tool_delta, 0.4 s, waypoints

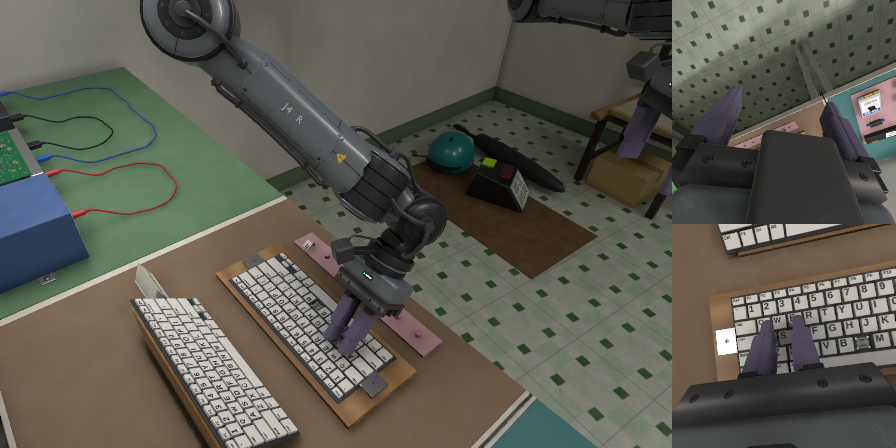R 17 546 405, -46 80 -39, -64 0 77, 21. L 431 321 524, -7 100 -7, 0 -7 -100, 94. Base. Camera 569, 1 63 77, 100 -2 0

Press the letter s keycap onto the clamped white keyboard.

R504500497500500500479 B500500500
